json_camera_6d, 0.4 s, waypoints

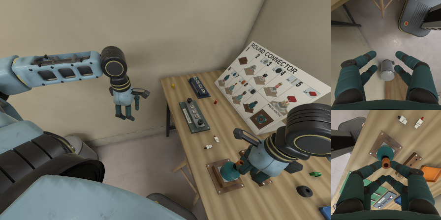R 250 174 382, 1 64 77, 66 -58 48, 13, tips 19 -14 130, 19 15 131, -19 5 130, -19 -6 130. L -144 9 519, 0 64 77, -17 75 -63, 40, tips 18 28 131, 19 -28 131, -19 -28 131, -19 28 131. Base. Camera 1355, 0 -64 -77
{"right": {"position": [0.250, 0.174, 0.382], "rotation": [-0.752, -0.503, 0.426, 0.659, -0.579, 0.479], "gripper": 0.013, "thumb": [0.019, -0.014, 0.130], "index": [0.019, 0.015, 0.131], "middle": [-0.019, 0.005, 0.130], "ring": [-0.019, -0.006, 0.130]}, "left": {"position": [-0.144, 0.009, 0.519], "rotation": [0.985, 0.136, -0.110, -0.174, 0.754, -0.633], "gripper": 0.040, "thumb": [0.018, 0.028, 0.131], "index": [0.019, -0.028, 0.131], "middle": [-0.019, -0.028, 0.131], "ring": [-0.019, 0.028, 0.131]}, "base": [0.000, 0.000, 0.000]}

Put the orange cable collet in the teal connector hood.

{"right": {"position": [0.249, 0.178, 0.386], "rotation": [-0.755, -0.504, 0.421, 0.656, -0.579, 0.484], "gripper": 0.000, "thumb": [0.019, -0.005, 0.126], "index": [0.019, -0.001, 0.124], "middle": [-0.019, -0.008, 0.123], "ring": [-0.019, 0.008, 0.123]}, "left": {"position": [-0.143, 0.009, 0.519], "rotation": [0.985, 0.135, -0.110, -0.174, 0.754, -0.633], "gripper": 0.039, "thumb": [0.018, 0.028, 0.131], "index": [0.019, -0.028, 0.131], "middle": [-0.019, -0.028, 0.131], "ring": [-0.019, 0.028, 0.131]}, "base": [0.000, 0.000, 0.000]}
